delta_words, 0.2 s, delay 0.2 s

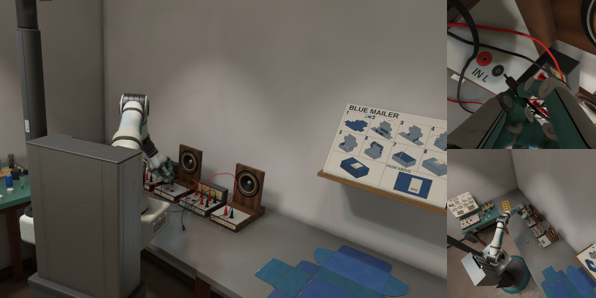R -202 677 1585, 63 78 2, 64 -50 -58, 22, tips 0 24 110, 7 -5 143, -16 -19 81, -7 6 144, -16 -5 147. Base. Camera 787, 3 30 95, 100 -9 0

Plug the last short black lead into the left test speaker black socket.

R left 2 down 8 tipleft 2 close 2t500505490i489506492m503502512r510492493l501500499 B500500500
